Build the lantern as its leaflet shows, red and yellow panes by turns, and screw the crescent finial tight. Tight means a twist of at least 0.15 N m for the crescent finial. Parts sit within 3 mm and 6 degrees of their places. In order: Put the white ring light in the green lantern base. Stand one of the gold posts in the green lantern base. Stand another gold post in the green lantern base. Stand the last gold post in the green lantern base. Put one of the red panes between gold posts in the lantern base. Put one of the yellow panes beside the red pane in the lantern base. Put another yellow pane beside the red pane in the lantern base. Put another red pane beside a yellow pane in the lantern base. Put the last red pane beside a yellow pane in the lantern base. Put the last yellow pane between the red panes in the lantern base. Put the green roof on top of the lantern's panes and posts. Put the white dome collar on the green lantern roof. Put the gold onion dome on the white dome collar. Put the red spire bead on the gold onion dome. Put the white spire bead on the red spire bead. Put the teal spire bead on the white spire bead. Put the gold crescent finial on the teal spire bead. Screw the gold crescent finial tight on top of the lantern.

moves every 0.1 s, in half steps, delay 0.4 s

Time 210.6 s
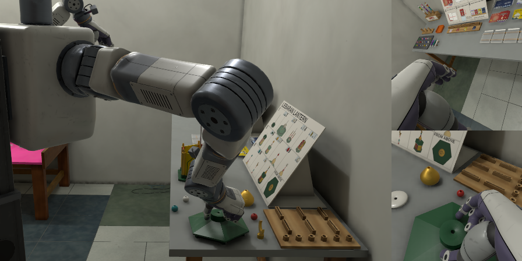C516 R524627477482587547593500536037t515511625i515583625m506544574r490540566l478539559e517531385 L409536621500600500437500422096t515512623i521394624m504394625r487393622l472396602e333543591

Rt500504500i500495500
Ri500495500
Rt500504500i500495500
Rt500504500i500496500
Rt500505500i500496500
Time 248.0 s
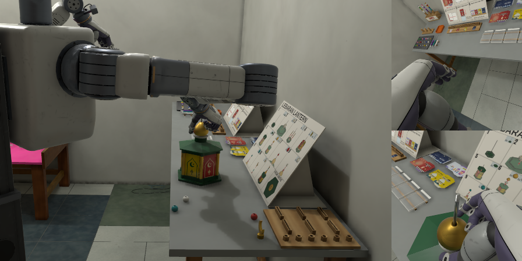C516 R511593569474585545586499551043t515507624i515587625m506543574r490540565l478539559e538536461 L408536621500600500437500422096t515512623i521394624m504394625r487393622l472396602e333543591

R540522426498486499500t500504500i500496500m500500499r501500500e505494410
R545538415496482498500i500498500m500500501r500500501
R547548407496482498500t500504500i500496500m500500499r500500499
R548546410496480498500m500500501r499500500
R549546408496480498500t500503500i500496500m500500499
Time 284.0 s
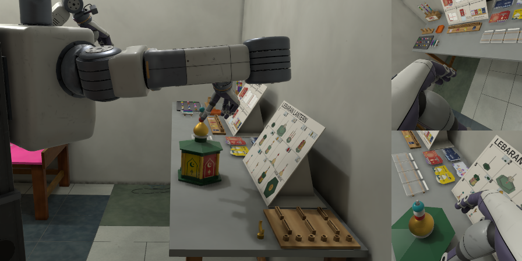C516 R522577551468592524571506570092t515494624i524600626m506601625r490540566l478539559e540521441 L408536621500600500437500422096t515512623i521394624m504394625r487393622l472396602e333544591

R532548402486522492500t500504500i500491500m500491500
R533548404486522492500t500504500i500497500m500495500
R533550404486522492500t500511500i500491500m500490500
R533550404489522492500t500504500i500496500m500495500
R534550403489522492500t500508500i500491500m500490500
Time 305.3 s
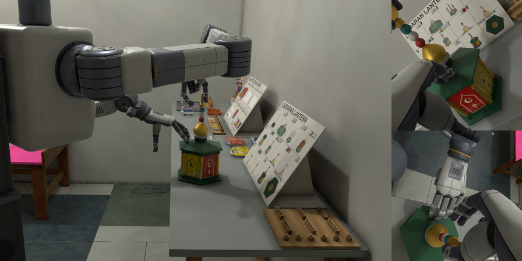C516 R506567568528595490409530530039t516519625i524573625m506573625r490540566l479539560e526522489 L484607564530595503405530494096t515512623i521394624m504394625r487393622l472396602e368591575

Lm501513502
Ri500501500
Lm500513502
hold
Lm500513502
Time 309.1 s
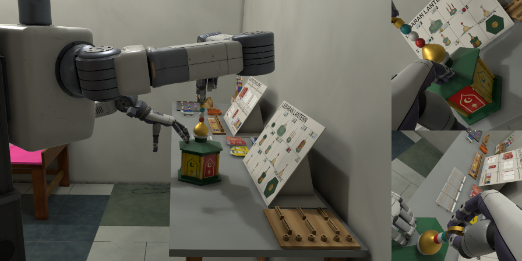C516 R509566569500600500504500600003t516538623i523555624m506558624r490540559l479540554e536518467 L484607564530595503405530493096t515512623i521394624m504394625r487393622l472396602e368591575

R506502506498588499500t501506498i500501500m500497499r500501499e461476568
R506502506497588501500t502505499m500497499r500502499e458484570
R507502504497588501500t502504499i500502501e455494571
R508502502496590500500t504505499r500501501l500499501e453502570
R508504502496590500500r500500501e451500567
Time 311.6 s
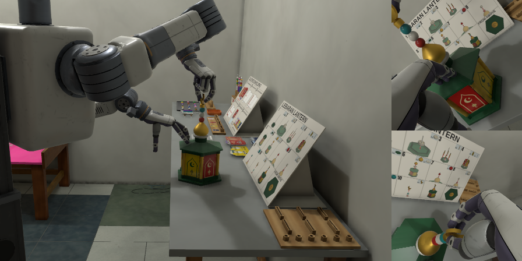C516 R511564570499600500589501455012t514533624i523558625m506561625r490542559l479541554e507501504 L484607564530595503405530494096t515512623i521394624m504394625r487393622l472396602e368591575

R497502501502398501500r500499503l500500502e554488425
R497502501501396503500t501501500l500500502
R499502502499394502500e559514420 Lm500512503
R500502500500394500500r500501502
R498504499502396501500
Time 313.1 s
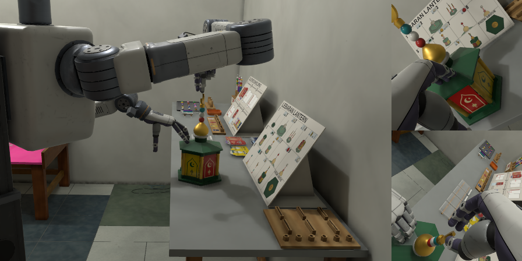C516 R509556569500600500478500598014t515532624i523561626m507562625r490541566l478539559e535512467 L484607564530595503405530494096t515512623i521394624m504394626r487393622l472396602e368591574

R503528504499428502500 Lm501511502
R504546502500458500500e483512536
R504550500498482499500e493512512
R504540500 Lm500512503
R502524501
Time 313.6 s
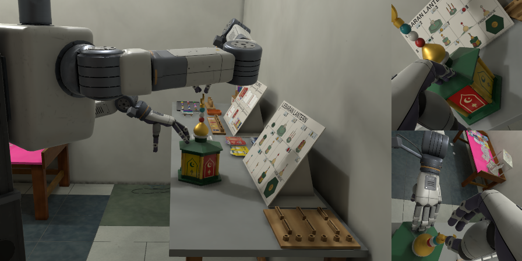C516 R510557568499600500411499546014t515532624i524562626m507562625r490541566l478539559e531526482 L484607564530595503405530494096t515512623i521394624m504394625r487393622l472396602e368591574

R501508503
R501502503500500500500
hold
R504502502t500501500i500499500
Rm500499500
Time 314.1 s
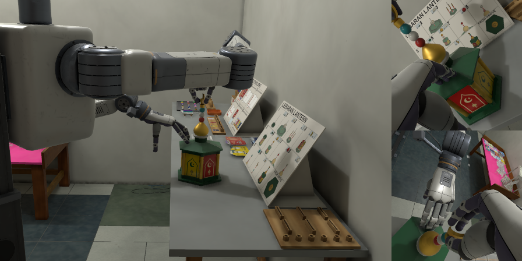C516 R510566568499600500404499529015t515532624i524562626m507562625r490541566l478539559e529529486 L484607564530595503405530493096t515512623i521394624m504394625r487393622l472396602e368590574

R504502502500502500500t500504500i500496500m500496500
R503502504500524500500t500505499i499497499m500498499r500500499
R501502503500552500500t500502500i500497500m500498500r500499500
R501502503500564500500t500505498i499497499m500498499r500500499
R499502502500562500500t501510497i499495499m499495499r500500497l501500498
R500502504500560500500t500501500i500500501m500499500r499500500l501500500e518482453
R499502506501560503500t501501500i500501500
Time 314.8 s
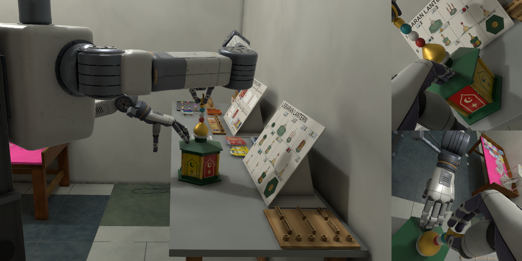C516 R510566568499600500405499530010t515534624i524560626m507559625r490541566l478539559e530529484 L484607564530595503405530494096t515512623i521394624m504394625r487393622l472396602e368590574

R500502504501558503500t503506499i500500499m500497499r500500499l500500499 Lm500511502
R500502504500558500500t504506498i500499499m500498499r500500497l500500497
R502504505500560500500t505506499
R502502505500560500500r500501498l500500498e501464485
R502502505499560502500r500501498
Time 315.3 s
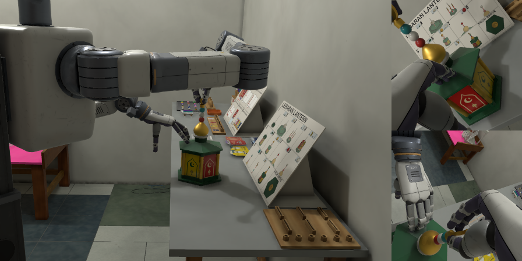C516 R509566569500600500434500575008t513535624i523556625m506559625r490540565l479539559e535527472 L484607564530595503405530494096t515512623i521394624m504394625r487393622l472396602e368591575

R502504505499560502500m499496498l500501499
R502504505500560500500
R503504506498560499500 Lm501511502
R503502506498560499500t506505499m499496499
R504502505500560500500e486474526
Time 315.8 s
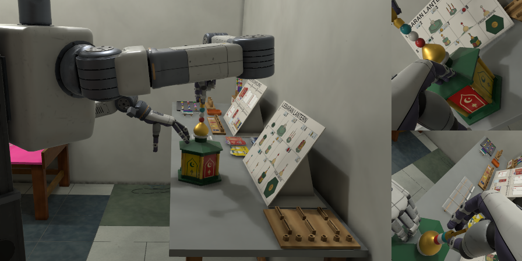C516 R509566569500600500479500598010t511533625i523556625m507560626r490541562l478539556e536520467 L484607564530595503405530494096t515512623i521394624m504394625r487393622l472396602e368591575

R504502505500548500500
R505504503500534500500
R505504503499524502500
R504504502499522502500
R504504502498520499500
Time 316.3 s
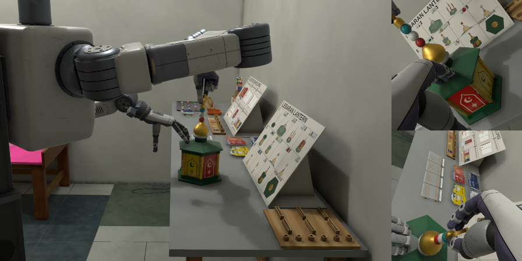C516 R509566570500600500531500595010t511533625i523556625m507561626r490541561l478540555e534514470 L484607564530595503405530494096t515512623i521394624m504393625r487393622l472396602e368591575

R504504502498520499500
R505504503500520500500
R504502502500496500500 Lm500512503
R502502501
hold
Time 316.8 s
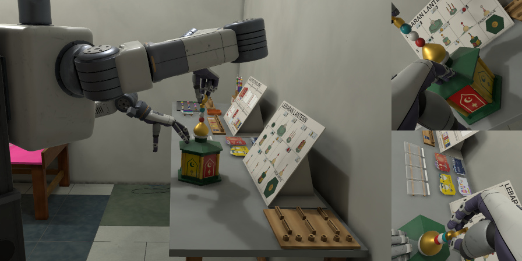C516 R509566570499600501555500584011t510533625i523556625m507561626r490541561l478540555e532512474 L484607564530595503405530493096t515512623i521394624m504393625r487393622l472396602e368591575

hold
hold
R504502502500516500500
R504502502500530500500 Lm500512502
R504502505500538500500
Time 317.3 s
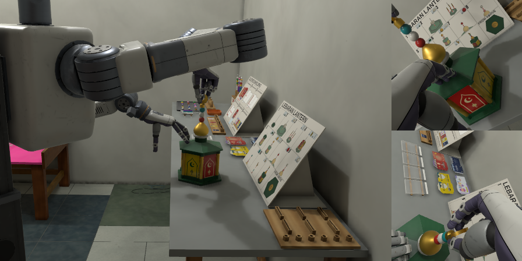C516 R509566570500600500557500582010t511533625i523556625m507561626r490541561l478540555e532512475 L484607564530595503405530494096t515512623i521394624m504394626r487393622l472396602e368591575

R505502503499540502500e482486529
R505502503499540502500
R505502503500540500500
R504502502498540499500
R504502502498538499500 Lm501512501
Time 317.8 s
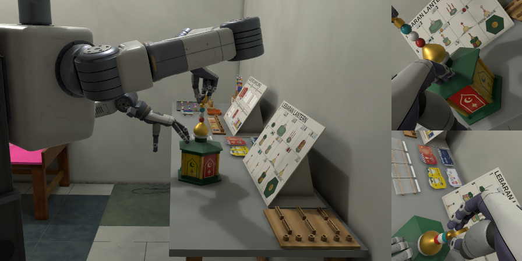C516 R509566570500600501569500572011t510533624i523556625m507562626r490541561l478540555e531511478 L484607564530595503405530494096t515512623i521394624m504394626r487393622l472396602e368591575

R504502502500528500500
R504502500500520500500
R504502500499516502500 Lm500512502
R504502500497514501500
R504502500500514500500
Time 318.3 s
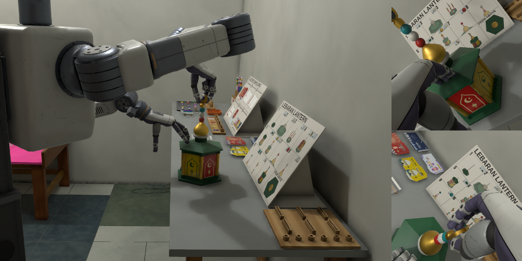C516 R510566571500600500590500543011t509533624i523556625m507562627r490541561l478540555e526509485 L484607564530595503405530494096t515512623i521394624m504394625r487393622l472396602e368591575

R503502499500516500500 Lm500512503
R504502500500524500500
R504502500497534501500e481496526
R504502500497538501500
R502502501500486500500
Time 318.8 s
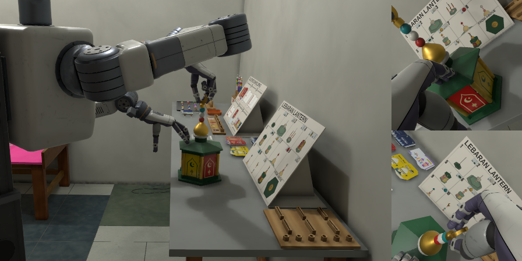C516 R510566571500600501595500532011t509533624i523556625m508562627r490541561l478540555e524509488 L484607564530595503405530494096t515512623i521394624m504393625r487393622l472396602e368591575

hold
hold
hold
hold
R504502502500516500500
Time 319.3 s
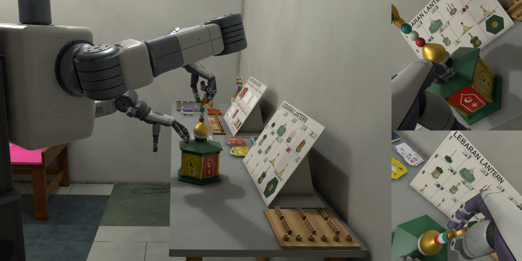C516 R510566571500600500597500524011t510533624i523556625m507562626r490541561l478540555e522509492 L484607565530595503405530494096t515512623i521394624m504393625r487393622l472396602e368590574

R504502502500532500500
R504502502500540500500
R504502502499540502500
R504502500499538502500e475490525
R504502500500538500500e472480523
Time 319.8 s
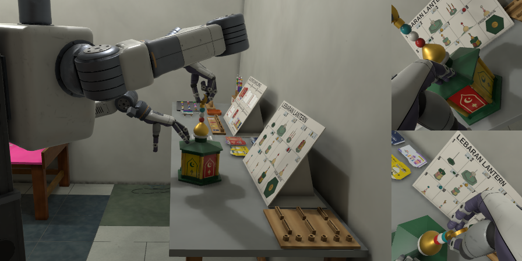C516 R510566571500600501598500520011t510533625i523556625m507562627r490541561l478540555e523509491 L484607564530595503405530494096t515512623i521394624m504394625r487393622l472396602e368591574

R503502499500530500500
R503502499499522502500t508507499
R504502502500500500500
R502502501
hold
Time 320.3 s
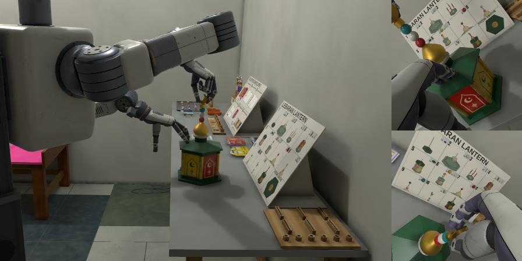C516 R510566571500600501600500490012t508532624i523556625m508563627r490541561l478540555e517508497 L484607564530595503405530494096t515512623i521394624m504394625r487393622l472396602e368591575

hold
hold
R502502501500478500500t506506499m499495498
R502502501500454500500t503503500m499498499
R500500500500442500500t500499500m500501500
R502500501500446500500i500501500e526490460
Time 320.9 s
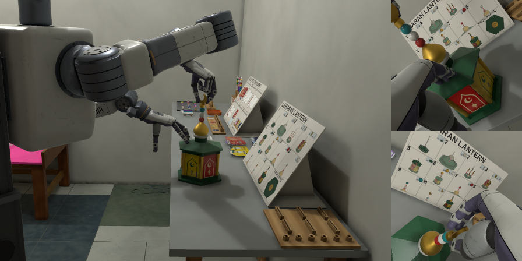C516 R510566571501600501599500486012t508532624i523556625m508563627r490541561l478540555e516508498 L484607564530595503405530494096t515512623i521394624m504394625r487393622l472396602e368591575

R501502503500464500500
Rt501500500m500499500r500500501l500500501
Rt504501500i500502500m499497499r500500502l500500502
Rt505502500i500502501
R504502502t505502500m499498499r500500502l500500502
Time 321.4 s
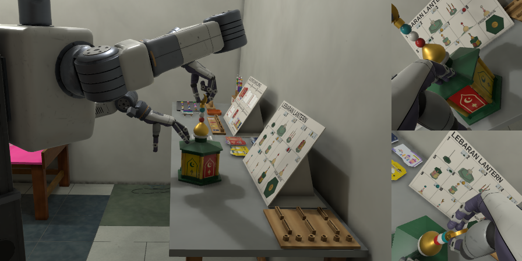C516 R510566571500600501598499521012t509532624i523556625m507563627r490541561l478540555e522507491 L484607564530595503405530494096t515512623i521394624m504394625r487393622l472396602e368591575

Rr500500502
Rt503502500r500500502
Rm500498500l501499501 Lm500511502
R505502503t503503500r500499501
Rm500498499
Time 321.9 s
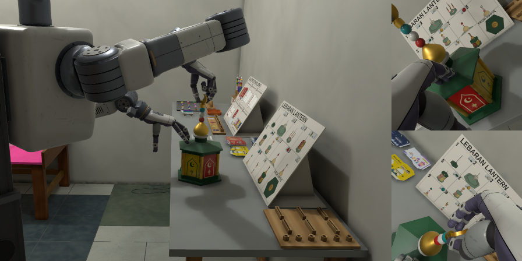C516 R510566571500600502596499527012t512532625i523559626m506561626r490541563l478540558e523506489 L484607564530595503405530494096t515512623i521394624m504394625r487393622l472396602e368591575

Rt504503499
Rt504504499
hold
R503502504500508500500t502507498i500498499m500498499
R503502504500522500500t502511497i500496498m500496498r500501498l500500499 Lm501511502
R504502505499534502500t502513497i500495499m500495498r500500497l501500497
R504502505499538502500m499494497
R505502503500540500500t505514496i499498499m499493497r500500497
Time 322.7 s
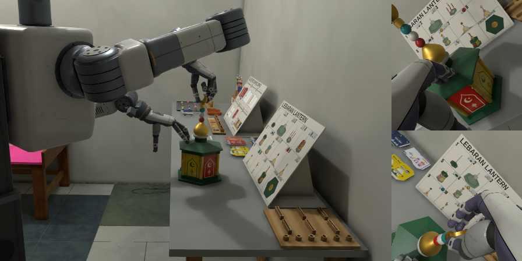C516 R510566571500600502596499527012t514532625i523559626m506560625r490540565l479539559e523506489 L484607564530595503405530494096t515512623i521394624m504394625r487393622l472396602e368591575

R505502503500540500500t507512497m499494498r500500497l500500498
R506502501500540500500t508510498i500501500m499494498l500500498
R506502501499538502500t509509498r500500497l500501498
R504504500499534502500t510510498l500501498e481502522 Lm500512502
R502502501500488500500r500501498
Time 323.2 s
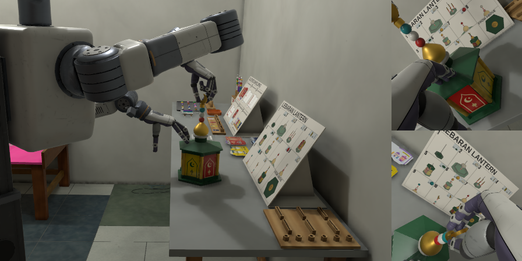C516 R510566571500600502600500505009t510533625i523554624m507561626r490540563l479539556e519508495 L484607564530595503405530494096t515512623i521394624m504393625r487393622l472396602e368591575

Ri500501500l500501499
Rr499502499
hold
hold
R504502502500478500500t505505499m499496499
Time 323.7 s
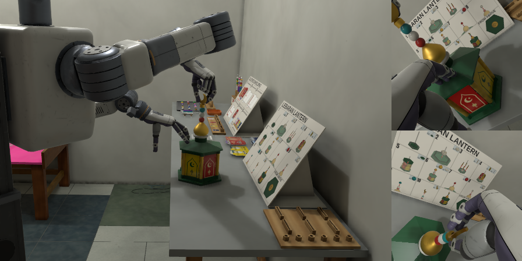C516 R511565571500600502597500475011t508532625i523554624m507562626r490540559l479540553e516508499 L484607564530595503405530494096t515512623i521394624m504394625r487393622l472396602e368591575

R501502503500456500500t501500500m500499500r501499500
R502502501500444500500t500499500m500501500
R501502503500446500500
R501502503500464500500m500501500
Rt501500500i500501500m500499500r500500502l500499501
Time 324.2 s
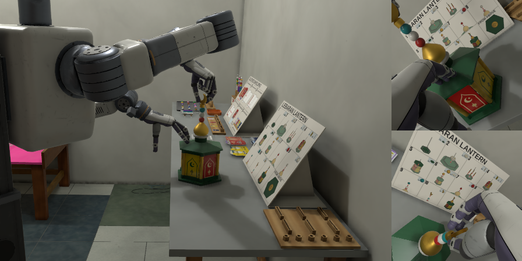C516 R510566571500600502600500493011t510532625i523555624m507561626r490542558l478541552e518508496 L484607564530595503405530494096t515512623i521394624m504394625r487393622l472396602e368591575

R501502503500498500500t503501500i500502501m500498500l500500503
Rt503502500i500503501m500498499r499501504l500500503
Rt503502500r499500504l500500503
R504502502500512500500t503506499i500501500m500497499r500499506l501498505
R505502503500534500500t503510497i500498499m500496498r500499502l501499502 Lm500511503
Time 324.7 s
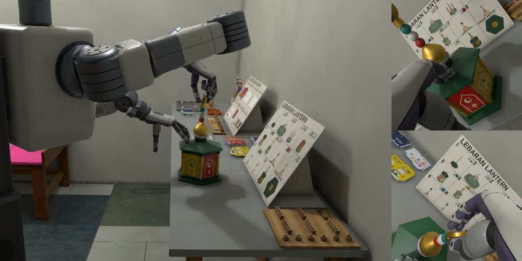C516 R510565571500600502596499528012t511531625i523556624m507562626r491541558l478541553e523508489 L484607564530595503405530494096t515512623i521394624m504394625r487393622l472396602e368591575

R504502505499550502500t502512496i500496499m499495498r500500497l501500498e471498537
R504502505499558502500r500500497l501500497
R507502504500558500500t504511497m499494498r500500497l501500498
R508502502500560500500t507512497r500500497l500500498e468506538
R507504499499560502500l500500498e463490535
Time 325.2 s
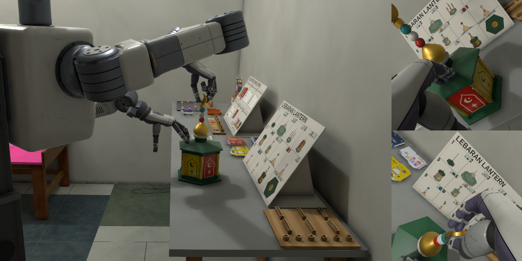C516 R510565571501600502598499518010t513533625i523558625m507559625r490540565l479539559e522508491 L484607564530595503405530493096t515512623i521394624m504394625r487393622l472396602e368591575

R505504498499558502500t511512497r500501497l500500498e460480533
R505502498499550502500r500501497l500501498e465484527
R503502499499536502500t512511498i500501500l500501498 Lm500512502
R503504499499526502500t512510498r500501498
R503504499500522500500l500501499e488502509
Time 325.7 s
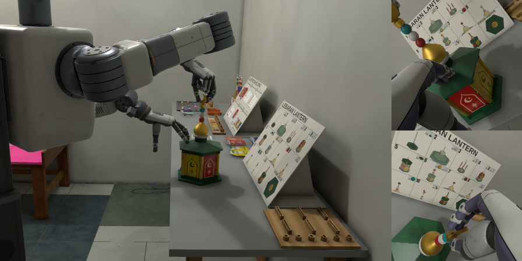C516 R511565571500600502595500469010t507533624i523554624m507562626r490541559l479540554e514508501 L484607564530595503405530494096t515512623i521394624m504394626r487393622l472396602e368591575

R503504499500522500500t508510498m499493498r499501500e485494508
R503504499499520502500t508511498
R503504499499520502500e488500509 Lm501511502
R503504499501520503500
R501504498501520503500
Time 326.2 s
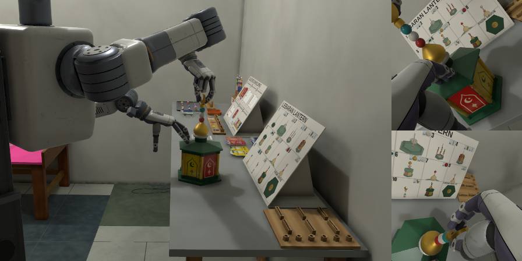C516 R511565571501600502581500442011t507532624i523555624m508562626r490542556l478541552e508506506 L484607564530595503405530494096t515512623i521394624m504394625r487393622l472396602e368591575

R501504498499522502500e488502509 Lm500511501
R501504498499522502500t511510498
R500504500499520502500t511509499r500500501l501500501e485498510
R502502501500500500500e500500500 Lm500511502
R501500503500492500500
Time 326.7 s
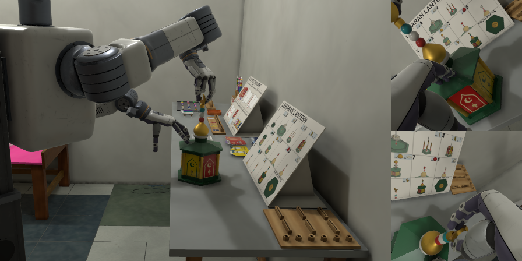C516 R512565571501600502571501429011t504532624i523555624m509562626r490542557l478542551e505506508 L484607565530595503405530494096t515512623i521394624m504394625r487393622l472396602e368591575

Rr500500501l500499501
R502502501 Lm500511503
hold
hold
R502502501500486500500t511508499i500501500m498493497r500500501l501500501
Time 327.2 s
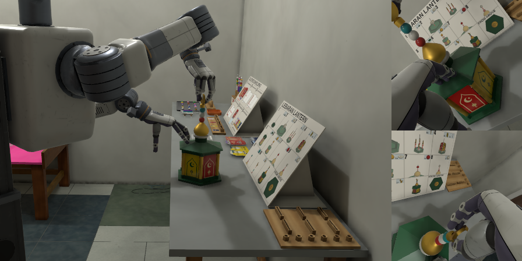C516 R512565571501600502566500425011t504533624i523555624m509563627r490542558l479542552e503506509 L484607564530595503405530494096t515512623i521394624m504393625r487393622l472396602e368591575

R499502502500462500500t511505500i500502501m498495498r500500502l501499502 Lm500512503
R499502502500448500500t510502500i501503501m499496498r501497504l501499506
R501502503500444500500t509502500i501503501m499497499r500497504
R501502503497458501500t509502500m499496499r500498504 Lm500512502
Rt509503500m498496499
R503502504500498500500t509503500
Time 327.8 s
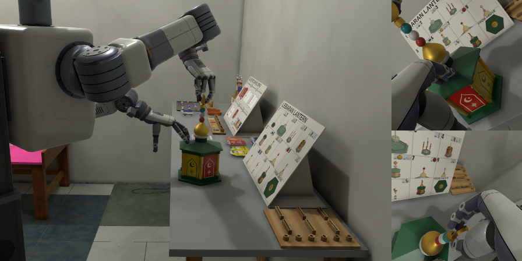C516 R512565571501600502575500434011t506533624i523556624m508562626r490542559l479540554e505504507 L484607564530595503405530494096t515512623i521394624m504393625r487393622l472396602e368591575

Rt508504499r500501501
Rt509505499m499495498r500501501
R503502504t509505499r500501501 Lm501513502
Rt510506499m499495497
Rm499494497r500500501
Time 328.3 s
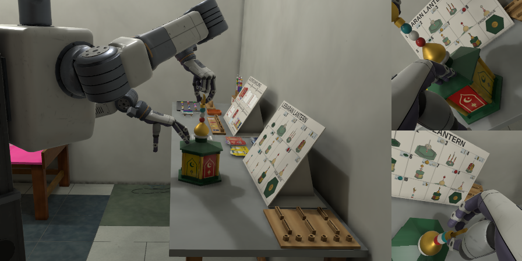C516 R511565571501600501591500458013t512532625i524559625m506561626r490539564l479540559e509502503 L484607564530595503405530493096t515512623i521394624m504393625r487393622l472396602e368591575

Rt510507499
Rt510507499m500493497
Rt511507499
Rt511508498m500492497
hold
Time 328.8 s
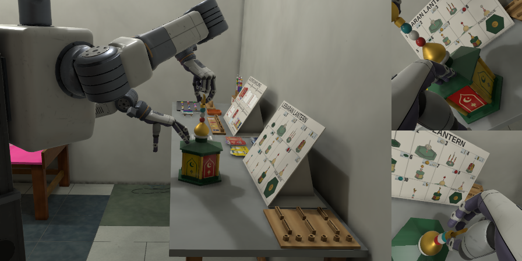C516 R511565571501600502591500458013t513532625i524559625m506562626r490540566l479540559e509502503 L484607565530595503405530493096t515512623i521394624m503394625r487393622l472396602e368591575

Rm499491496 Lm502511502
Rt510508498
Rm498490496
Rt507506498i500499500m499493497 Lm502510502
R503502504500512500500t503507498i499499500m499495498r500500499
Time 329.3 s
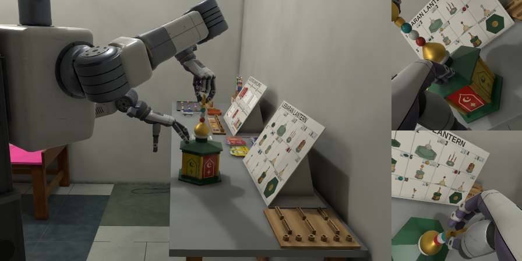C516 R511565571501600502591500458012t514533625i524559625m507562626r490540566l479540559e509502503 L484607565530595503405530493096t515512623i521394624m503395625r487393622l472396602e368591575

R504502502500526500500t502511497i499497499m500494497r500500497l500500498e485504515
R504502502499534502500t503515496i499495498m499492497 Lm502509503
R504500502499536502500r500500497l500500497
R503502499499536502500t507513496m499490496r500500497 Lm501508503
R503502499502536501500t509512497r500500497l501501498 Lm501508502
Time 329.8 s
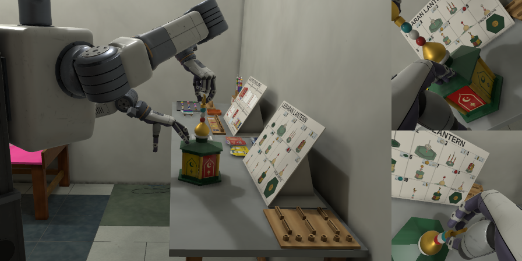C516 R511565571501600502590500456012t514533624i524558625m507562626r490540566l479540559e508502503 L484607565529596503405530493096t515512623i521394624m504395625r487393622l472396602e368591575

R503502499502536501500t510511497m498490496r500500497l501501498
R501502498499536502500t511511497i500501500r500500497l500501498
R501502498499526502500t508512497l500500498 Lm501507502
Rm498489496r500501498l500500498
hold
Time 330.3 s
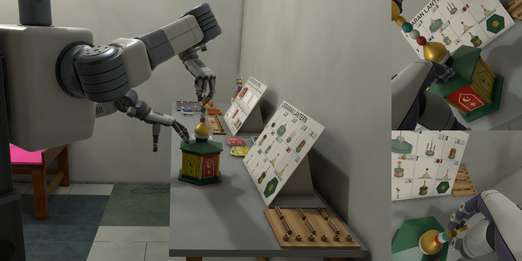C516 R512565571501600502575500433009t509534624i523554623m508564627r490540562l479540556e505505508 L484607565530595503405530493096t515512623i521394624m504395626r487393622l472396602e368591575

Rt510512497i500499500m498488496r500501498l500501498 Lm501506501
hold
R498502499500498500500t510511497r499501499
R499504493500482500500t510506499i500502501m498490497r499500503l500500501
R501506489499460502500t509500501i501506502m498494498r500499504l500499503e524474472 Lm500506502
